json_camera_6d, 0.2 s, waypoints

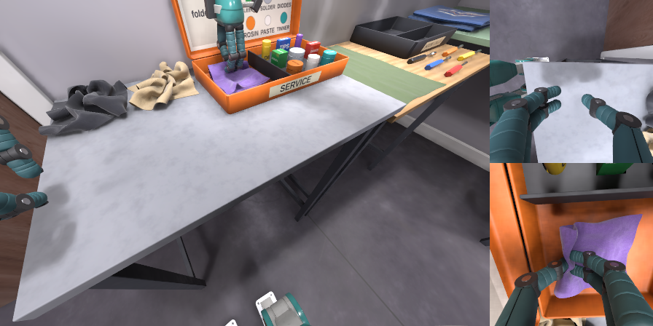R -38 -255 432, 0 61 79, 52 68 -52, 0, tips 0 -9 145, 12 5 143, -12 4 143. L -233 21 168, 0 61 79, -49 -69 54, 30, tips 0 24 145, 12 -23 147, -12 -23 147. Base. Head -30 52. Camera 214, 0 -61 -79
{"right": {"position": [-0.038, -0.255, 0.432], "rotation": [0.853, -0.411, 0.321, 0.521, 0.678, -0.518], "gripper": 0.000, "thumb": [0.000, -0.009, 0.145], "index": [0.012, 0.005, 0.143], "middle": [-0.012, 0.004, 0.143]}, "left": {"position": [-0.233, 0.021, 0.168], "rotation": [-0.870, 0.390, -0.301, -0.493, -0.685, 0.536], "gripper": 0.030, "thumb": [0.000, 0.024, 0.145], "index": [0.012, -0.023, 0.147], "middle": [-0.012, -0.023, 0.147]}, "base": [0.000, 0.000, 0.000], "head": [-0.522, 0.909]}

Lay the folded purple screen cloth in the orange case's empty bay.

{"right": {"position": [-0.039, -0.256, 0.432], "rotation": [0.852, -0.413, 0.321, 0.523, 0.678, -0.516], "gripper": 0.017, "thumb": [0.000, -0.021, 0.146], "index": [0.012, 0.020, 0.147], "middle": [-0.012, 0.019, 0.147]}, "left": {"position": [-0.233, 0.021, 0.168], "rotation": [-0.870, 0.390, -0.301, -0.493, -0.685, 0.536], "gripper": 0.030, "thumb": [0.000, 0.024, 0.145], "index": [0.012, -0.023, 0.147], "middle": [-0.012, -0.023, 0.147]}, "base": [0.000, 0.000, 0.000], "head": [-0.522, 0.909]}
